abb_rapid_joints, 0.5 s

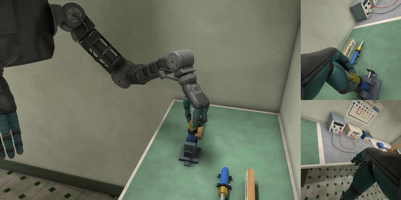R joints 83 33 -75 99 -128 85 -117, 605 -84 287, 0 0 -100, 100 0 0, 96, tips 15 -12 123, 21 106 124, 4 106 125, -13 107 122. L joints 20 33 10 94 33 -81 -5, 582 471 140, 0 0 -100, -100 -2 0, 19, tips 14 -26 124, 24 -60 125, 7 -61 125, -10 -43 56. Torso joints 367. Base. Camera 1217 -104 633, -76 48 -43, 53 85 0
T_ROB_R: MoveAbsJ [82.7,32.7,-74.7,99.1,-127.5,85.4,-117.2], vmax, fine, tool0;
T_ROB_R: g_MoveTo 96.0;
T_ROB_R: Set_thumb [14.9,-12.0,123.1];
T_ROB_R: Set_index [21.1,105.6,124.2];
T_ROB_R: Set_middle [3.9,106.3,125.3];
T_ROB_R: Set_ring [-12.5,106.7,121.6];
T_ROB_L: MoveAbsJ [19.6,32.6,10.0,93.8,33.5,-81.5,-5.4], vmax, fine, tool0;
T_ROB_L: g_MoveTo 19.0;
T_ROB_L: Set_thumb [14.2,-26.4,124.1];
T_ROB_L: Set_index [23.5,-60.3,125.2];
T_ROB_L: Set_middle [6.7,-60.5,124.5];
T_ROB_L: Set_ring [-10.0,-43.4,56.0];
Set_torso [366.7];
Set_base [0.0,0.0,0.0];

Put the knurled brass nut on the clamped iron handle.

T_ROB_R: MoveAbsJ [82.8,32.7,-74.6,99.1,-127.4,85.5,-117.2], vmax, fine, tool0;
T_ROB_L: MoveAbsJ [35.2,39.0,2.3,67.8,66.0,-94.3,-64.6], vmax, fine, tool0;
T_ROB_L: g_MoveTo 4.1;
T_ROB_L: Set_thumb [15.3,-43.9,119.3];
T_ROB_L: Set_index [22.0,-52.5,122.5];
T_ROB_L: Set_middle [6.1,-50.3,119.8];
T_ROB_L: Set_ring [-10.0,-43.5,56.0];
Set_torso [365.8];
